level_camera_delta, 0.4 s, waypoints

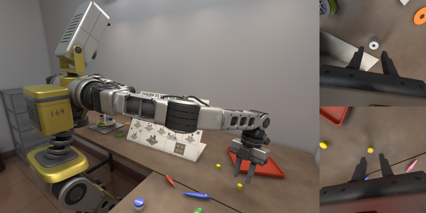R 300 396 483, -14 98 -12, 64 0 -77, 31. L -153 403 992, 17 98 -3, 18 0 98, 43. Base. Camera 453, 0 28 96, 100 -1 0

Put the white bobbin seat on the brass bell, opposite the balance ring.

R500500500 L499531501500500500500 B500500500
